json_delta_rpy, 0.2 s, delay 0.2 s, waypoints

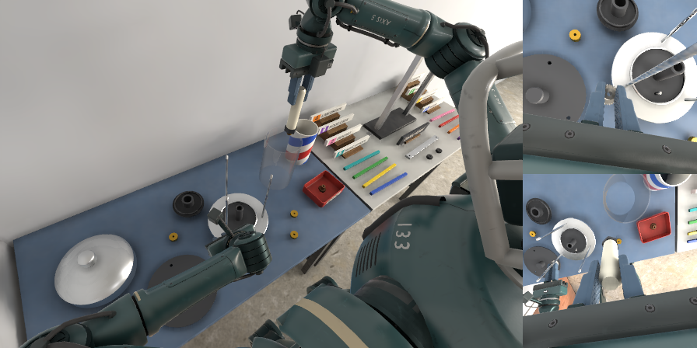R 486 -85 420, 0 0 -100, -1 -100 0, 25. L 381 181 132, 58 1 -81, 1 -100 -1, 14. Base. Camera 122 315 766, 47 -43 -77, -56 -82 11

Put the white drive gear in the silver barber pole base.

{"right": {"position": {"x": 0.1, "y": 0.2, "z": -0.5}, "rotation": {"roll": 0.0, "pitch": -0.2, "yaw": 0.0}, "grip": 0.13}, "left": {"position": {"x": -22.3, "y": -85.9, "z": -5.3}, "rotation": {"roll": 0.0, "pitch": 0.3, "yaw": -0.1}, "grip": 0.08}}
